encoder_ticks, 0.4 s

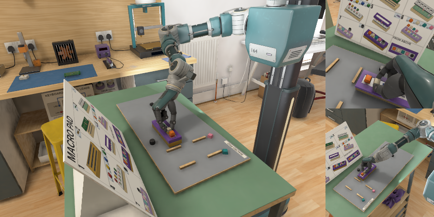R joints 80 32 -98 104 39 -54 99, 568 52 59, 2 39 -92, 100 -1 1, 3, tips 15 34 125, 16 60 125, 7 45 63, -10 43 56, -22 42 51. Torso joints 707. Base. Camera 846 636 501, -36 -80 -49, -90 44 -6
2960,2416,931,3237,2496,1437,3172,3,15,34,125,16,60,125,7,45,63,-10,43,56,-22,42,51,707,0,0,2048

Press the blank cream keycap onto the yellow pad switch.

2977,2417,923,3246,2509,1430,3177,7,15,32,125,16,63,125,7,45,63,-11,42,56,-21,42,51,706,0,0,2048
